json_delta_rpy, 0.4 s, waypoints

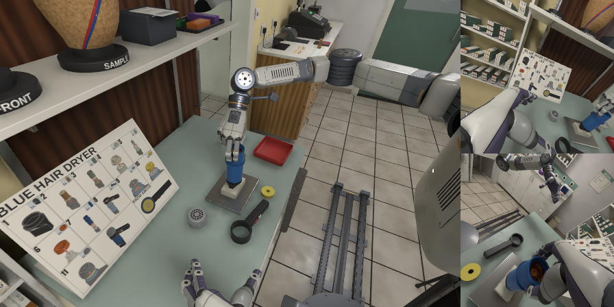R 600 -96 192, 0 0 -100, -17 99 0, 50, tips 15 13 124, 24 79 125, 6 79 125, -10 43 57, -22 42 51. L 449 275 233, 30 -82 -50, -94 -34 0, 96, tips 15 12 123, 21 -106 124, 4 -106 125, -13 -107 122, -28 -104 102. Base. Camera 364 458 688, 32 -70 -64, -90 -44 3

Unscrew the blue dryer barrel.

{"right": {"position": {"x": 0.1, "y": 0.9, "z": 0.0}, "rotation": {"roll": 0.0, "pitch": 0.1, "yaw": 44.5}, "grip": 0.37, "thumb": {"thumb_x": 0.5, "thumb_y": 21.9, "thumb_z": -4.0}, "index": {"index_x": -1.5, "index_y": -10.9, "index_z": -1.5}, "middle": {"middle_x": 0.0, "middle_y": -11.4, "middle_z": -2.5}, "ring": {"ring_x": -0.3, "ring_y": -0.1, "ring_z": -0.9}, "little": {"little_x": 0.0, "little_y": 0.0, "little_z": -1.0}}, "left": {"position": {"x": 0.1, "y": 0.4, "z": 0.0}}, "base": {"forward": 0.0, "left": -0.2, "turn_left": 0.0}}
